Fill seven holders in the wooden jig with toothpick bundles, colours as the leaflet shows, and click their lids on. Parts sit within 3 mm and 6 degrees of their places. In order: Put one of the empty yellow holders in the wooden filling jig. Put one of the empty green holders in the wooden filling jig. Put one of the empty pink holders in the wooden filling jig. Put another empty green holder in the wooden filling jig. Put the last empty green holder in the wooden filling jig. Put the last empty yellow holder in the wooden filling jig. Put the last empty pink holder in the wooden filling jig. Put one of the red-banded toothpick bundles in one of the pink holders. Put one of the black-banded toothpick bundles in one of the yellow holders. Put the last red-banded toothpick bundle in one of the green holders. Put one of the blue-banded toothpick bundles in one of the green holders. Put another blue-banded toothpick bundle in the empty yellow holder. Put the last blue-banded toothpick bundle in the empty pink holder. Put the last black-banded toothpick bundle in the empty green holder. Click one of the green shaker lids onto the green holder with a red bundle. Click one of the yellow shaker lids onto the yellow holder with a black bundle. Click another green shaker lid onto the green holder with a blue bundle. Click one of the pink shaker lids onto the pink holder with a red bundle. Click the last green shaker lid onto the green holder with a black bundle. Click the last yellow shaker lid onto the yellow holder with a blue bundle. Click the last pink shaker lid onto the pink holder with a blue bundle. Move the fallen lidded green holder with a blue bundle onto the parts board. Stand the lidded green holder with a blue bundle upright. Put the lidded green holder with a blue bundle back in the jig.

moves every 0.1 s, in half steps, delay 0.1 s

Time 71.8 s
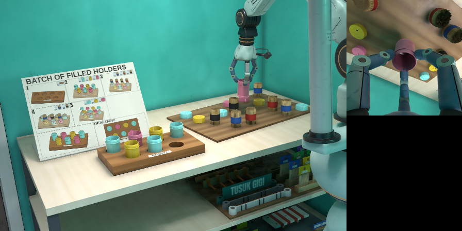C519 R560610663495600507415500447041t500472647i525515646m475515646e596497595

R432500417500498504500
R431500416
R432500417500500504500
R431500414
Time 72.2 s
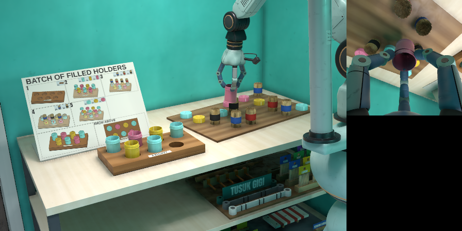C519 R545610644493599508415498447041t500472647i525515646m475515646e590492586

R433500415500498504500
R432500417
R432500417500498504500
R432500417
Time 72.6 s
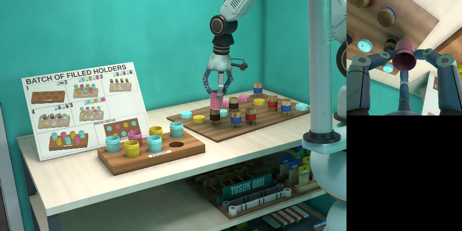C519 R531610626490599509416497446041t500472647i525515646m475515646e585489577

R431500414498500504500
R432500417500500504500
R431500416
R431500414
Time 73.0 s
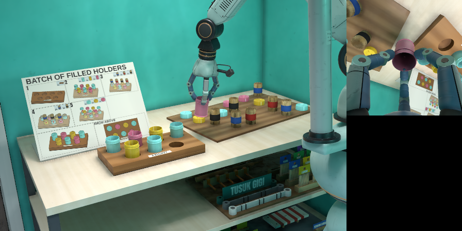C519 R516610607488599510416495446041t500472647i525515646m475514646e578489569

R431502414498498504500
R432504417
R439510422
R447520433
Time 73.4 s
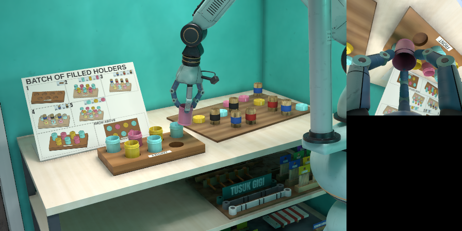C519 R501611589487599509417494445041t500472647i525515646m475515646e571491562

R465538458
R482552482
R496550496
R500538500501500503500
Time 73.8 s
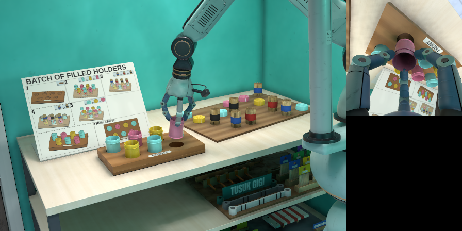C519 R496621583487599509417494445041t500472647i525515646m475514646e564497561

R502520501
hold
hold
R500500500
R500502500
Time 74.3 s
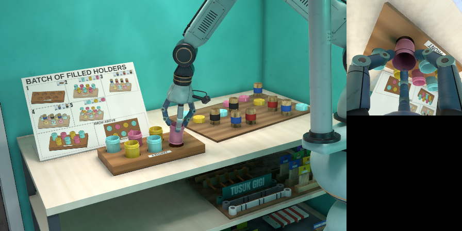C519 R496623583486599510417494445041t500472647i525515646m475514646e563498562

R500504500498500499500
R499506502496500498500
R499508502
R500508500
